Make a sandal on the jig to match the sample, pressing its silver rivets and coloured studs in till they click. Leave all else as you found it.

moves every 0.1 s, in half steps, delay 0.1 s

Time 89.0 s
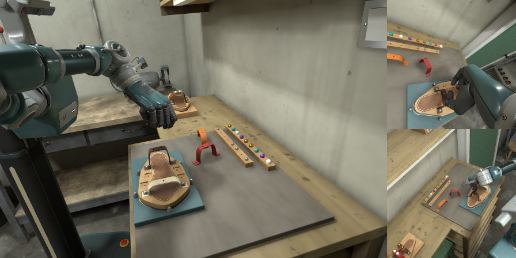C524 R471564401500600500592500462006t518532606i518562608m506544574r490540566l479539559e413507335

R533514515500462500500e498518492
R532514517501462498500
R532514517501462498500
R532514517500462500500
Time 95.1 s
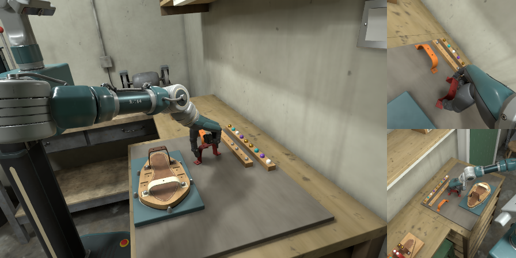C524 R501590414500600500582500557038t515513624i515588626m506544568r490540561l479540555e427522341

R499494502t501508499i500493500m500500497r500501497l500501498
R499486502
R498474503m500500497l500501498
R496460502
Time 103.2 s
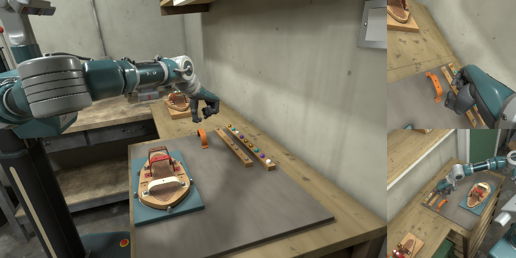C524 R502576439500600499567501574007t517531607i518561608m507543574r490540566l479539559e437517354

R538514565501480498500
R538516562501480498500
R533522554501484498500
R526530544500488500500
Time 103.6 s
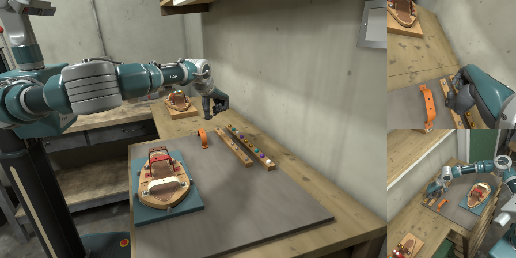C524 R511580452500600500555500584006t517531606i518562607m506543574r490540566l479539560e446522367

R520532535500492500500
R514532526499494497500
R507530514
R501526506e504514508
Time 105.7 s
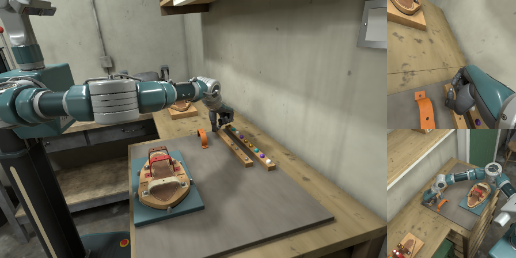C524 R515596459500600500550500587006t517531606i518562608m506543574r490540566l479539560e452532377

Ri500495500
Rt500498499i500495500
Ri500495500
Rt500498500i500495500
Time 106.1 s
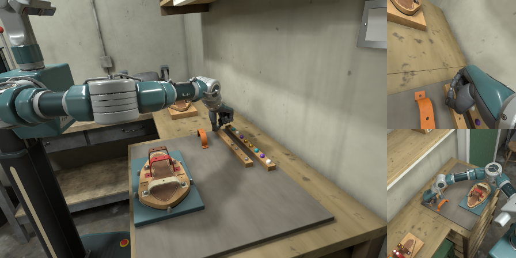C524 R515595459500600500550500587001t517533606i519556608m506543574r490540566l479539560e452532377

R497498501t500501500i500499499
R497494501t501504499i501498498m500500498r500500498l500500498
R497490501t501504498m500500497r500500497l500500497
R498488503t501504498i501496498m500500497r500500497
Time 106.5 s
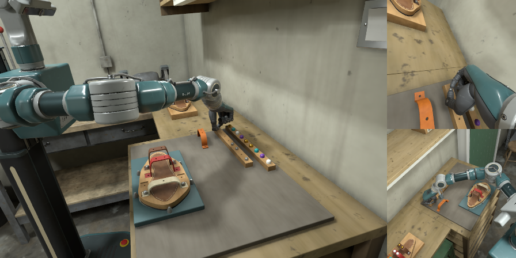C524 R515595460500600500550500587001t518533607i519555608m506544573r490540565l479539559e452532377

R496484502t499502499i500497499m500500497r500500497l501500497
R496478502t499502499m500500497r500500497
R497468501i500496498m500500497l500501498
R495460497500498500500r500501498
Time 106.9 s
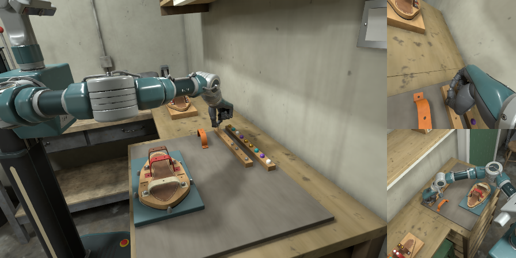C524 R515591460500600500550500587000t517534607i519555609m507544569r490540562l479539555e451530377

R486454478501492503500e490482479
R473456455499486504500
R461472430501476506500
R451488411502468508500
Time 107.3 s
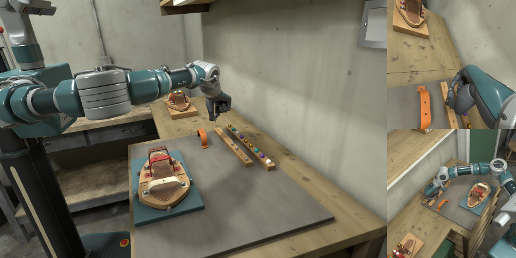C524 R511582452499600500543501590000t517534607i519555609m507544568r490541560l479540555e449527372

R448498402500466510500t500503498e465524430
R447500404500466510500i501495497m500501498r499501499l500500499e465520438
R446502405500464510500t500504498r499501498l500501498e463518444
R446502405500464510500t500504497i501494496m500500497r500501497e466514453
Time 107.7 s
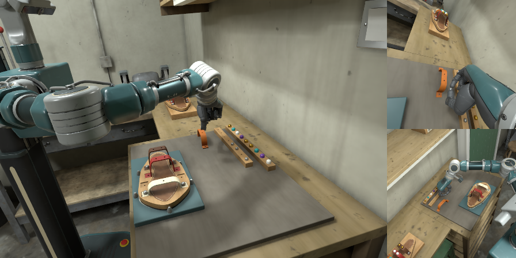C524 R500581431493600500519501598001t518534607i519555608m507544567r490541560l478540554e442531356

R447500404500464510500t500505497i501493496m500500497l500501498e468512459
R447500404499464512500r500501498e468512462
R447500404499466512500i501494497e470512465
R447502406500466510500m500501499l500500499e468508469
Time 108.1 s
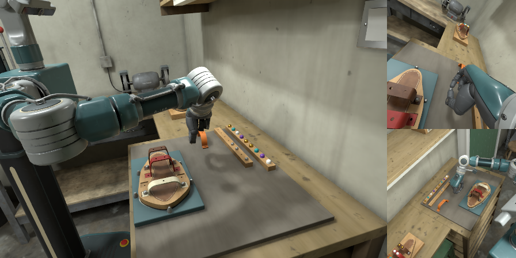C524 R489580409486599498492501600001t518534607i519555608m507544563r490543557l478542552e433533346

R452508417500474507500e470508470
R463510434499484504500
R478520461
R490530486498498503500t500503498i501495497
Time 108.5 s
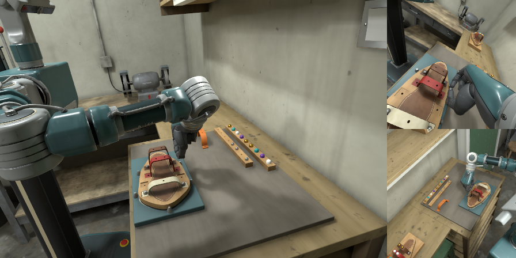C524 R480582393482598496476499597001t517534607i519555609m507545563r490543556l478542551e426535338

R498520499t500502499i501496498m500499502r500500501l501500501
Rm500499503r500499502l501499502
Rm500499503r500499503l501499503
Rt500502498m500500503
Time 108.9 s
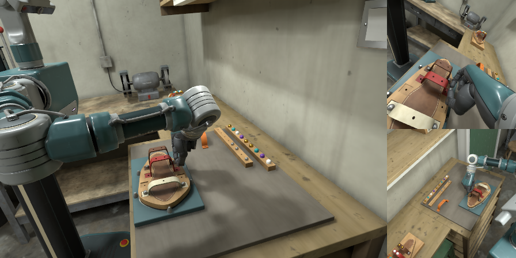C524 R480586392481598496476500597001t517534607i519555609m507544565r490542558l478541552e425537338

hold
R494502501
R491506499
R494508498
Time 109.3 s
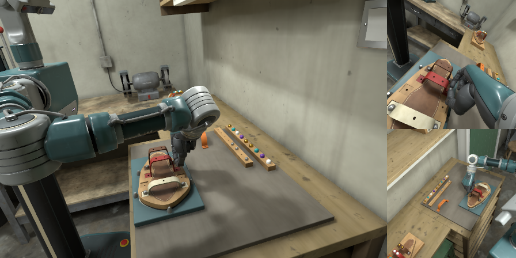C524 R479586392481598495476500597001t518534607i519555609m507544567r490542560l479540554e425537338

R497508501
R499506502
R498506503
R498508503
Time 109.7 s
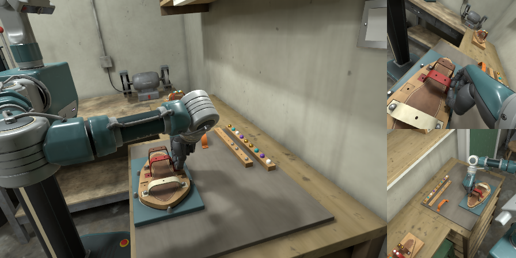C524 R479588391481598495476500597001t518534607i519555609m507544567r490542560l479540554e425537337

R499508502
R499504502
hold
hold
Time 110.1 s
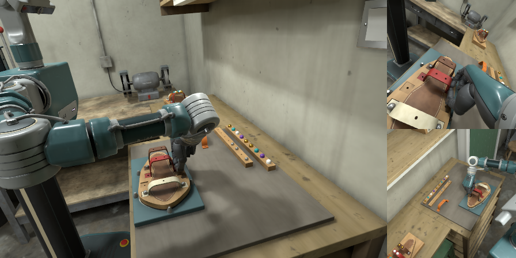C524 R479590391481598495476500597001t518534607i519555609m507544567r490542560l479540554e425538337

hold
R496500502502500489500t500505497i501493496m500499501r500499501l500500501
R494502501505500479500t501510494i502489493m500499500r500499500
R493504500505500475500t501514492i503486490m500500498r500501498l500500499
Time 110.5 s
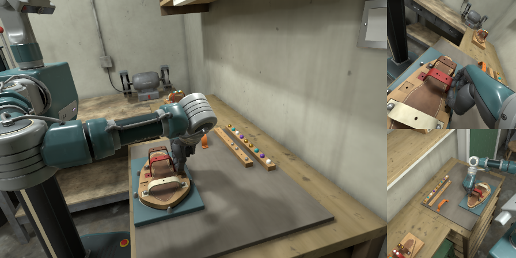C524 R479590391486599497476500597000t518534607i519555609m507544568r490541560l478540554e424538336

R494506501507500476500m500500497r500501497l500501498
R497510501505500486500m500500497
R497518501t502517490i504484489m500501498r500501498l500501498
R499526502t502520488i504481486m500501498
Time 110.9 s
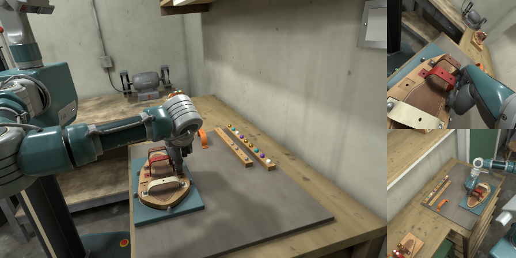C524 R479591391500600500476500597000t517534606i519555608m507544564r490542557l478541553e417539332

R497530501t503522485i505479484
R497532501t504525483i506477482
Rt504527481i506475480
Rt504528480i506474479
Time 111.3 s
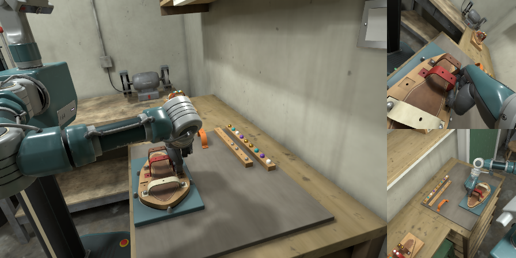C524 R479591391501600501476499597001t517534606i519555607m507545563r490543556l478542551e417540332

hold
R496528502t503522487i505478486
R496514502t501507496i502491496
R496500502t500499500i500499500
R496496502t500498500i500501500
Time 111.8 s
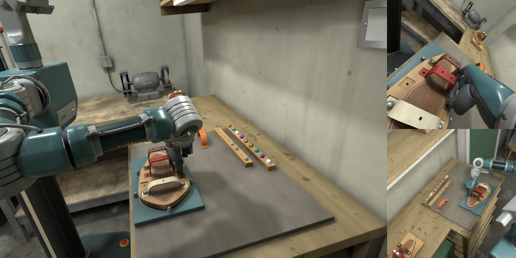C524 R479591391500600501476500597000t518535606i520556607m507545563r490543556l478542551e417540332

R495490504t499497500i499502500
R495474504t500497500i499503500e497486498
R498460503t500497500i499503500e501478498
R507456504500504500500t500499500i499504500m500499503r500499502l500499502e503482502
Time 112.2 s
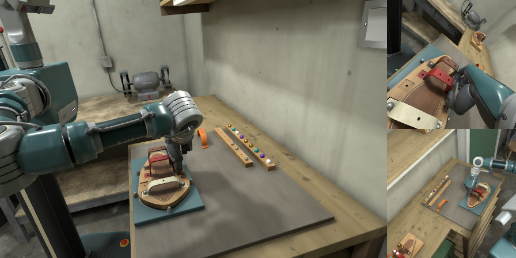C524 R479588391500600500476500597005t518531606i519558607m507545563r490543556l478542551e417538332

R517456504500510500500m500499507r500497504l500499503
R524468507500520500500t500501501m500498507r500498506l501498505
R529486507500530500500m500500506r500499504l501499503
R529494507500536500500i500501500m499500504l500500503
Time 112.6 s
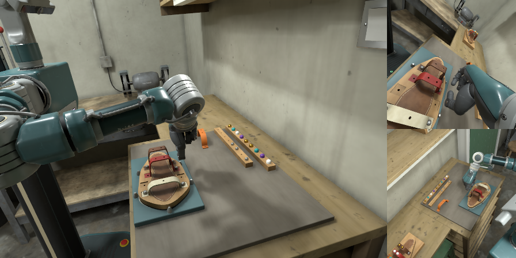C524 R483580392500600500487499599006t518531606i518562607m507543570r490540561l478540556e418535333

R529496507498538499500r500500502l500500502
R527498506498538499500m500500502
R527498506501538498500r500500502l501500501
R529498507501538498500r500500502l501500501
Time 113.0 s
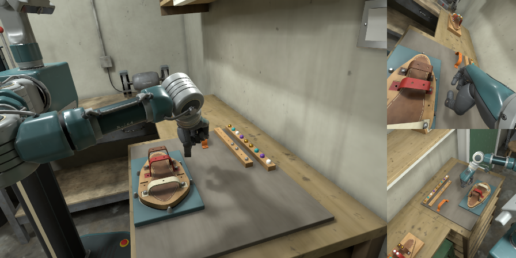C524 R490580393500600500515500599006t518531607i518563607m506543573r490540564l478540558e418535332

R528498509500538500500
R528498509500538500500l500499501e505492503
R529498507500536500500e505490503
R529496507499536497500e507492504
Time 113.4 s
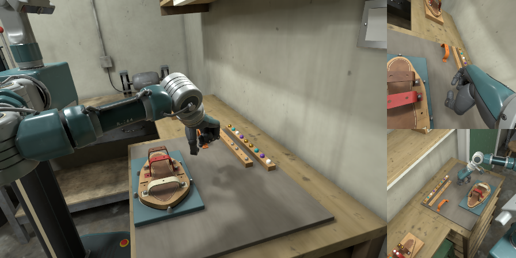C524 R497579395499600500543500590006t518531607i518563607m506543574r490540566l479539559e418534333

R529498507499538497500e507492504
R527496506500538500500e508492506
R528496509500538500500e507486507
R528498509500538500500e510486510
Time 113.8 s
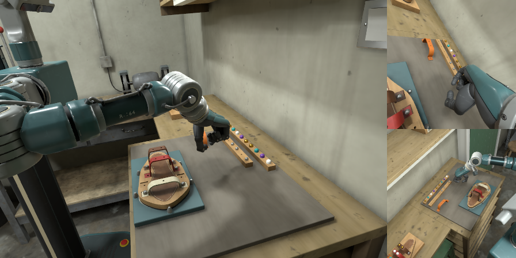C524 R504579396499600500567500575006t518531607i518563607m506543574r490540566l479539559e420531334

R529496507500538500500e512490511
R529496507499538497500e515490513
R526498508498538499500
R528494509500538500500
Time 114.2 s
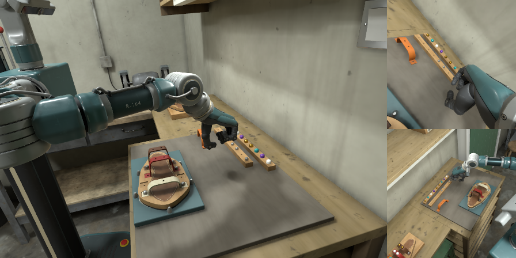C524 R510579397500600500585500553006t518531607i518563607m506543574r490540566l479539559e423529336

R528498509500538500500
R529498507500538500500
R529496507500538500500
R529498507499538497500
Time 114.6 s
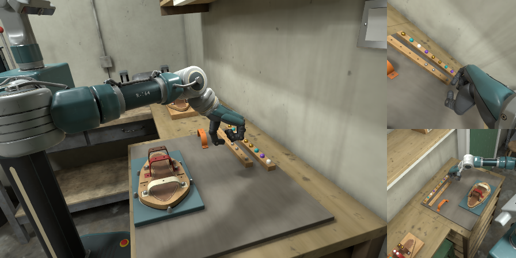C524 R517579398499600500596501526006t518531607i518563607m506543574r490540566l479539559e428526341

R526500508498536499500
R526502508500538500500
R528504509500538500500
R526508508500538500500
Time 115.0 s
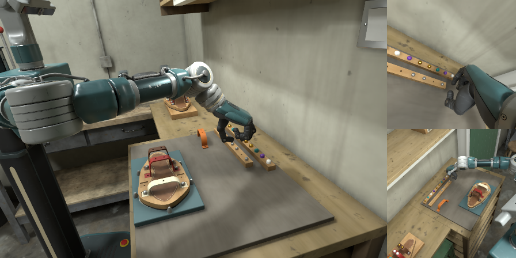C524 R524579400500600500600500498006t518531607i518563607m506543574r490540566l479539559e434525347

R524514507500536500500e530498537
R522526507499534497500e530504537
R520536506499530497500e527510535
R511542505500518500500
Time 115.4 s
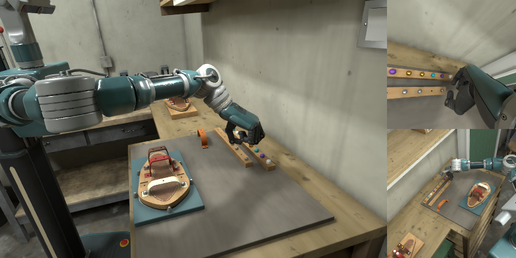C524 R530584401500600500596500471006t518531607i518563607m506543574r490540566l479539559e440525355

R503538502
R499522502500502500500
R497506501
hold
